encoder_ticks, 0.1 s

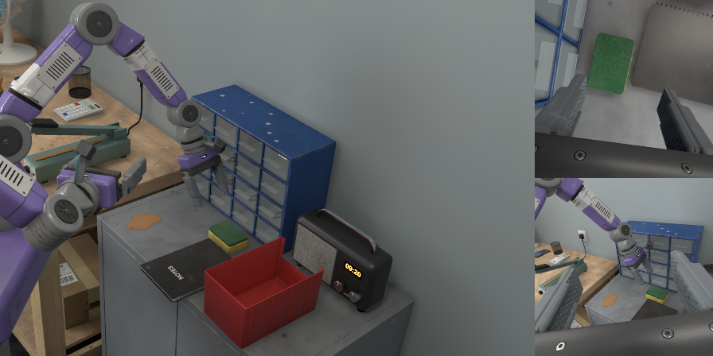R joints 15 -3 2 133 71 76 44, 336 -67 1359, 19 98 -7, 98 -19 7, 94. L joints 31 30 3 107 7 21 97, 483 339 1042, 37 -21 -91, -69 -72 -12, 76. Torso joints 366. Camera 596 -1124 2013, 2 85 -53, 99 4 10
2215,2016,2067,3558,2855,2911,2547,94,2400,2384,2087,3265,2127,2287,3148,76,366

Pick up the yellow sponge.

2215,2015,2067,3559,2855,2911,2547,94,2355,2482,2040,3184,2099,2292,3164,73,367
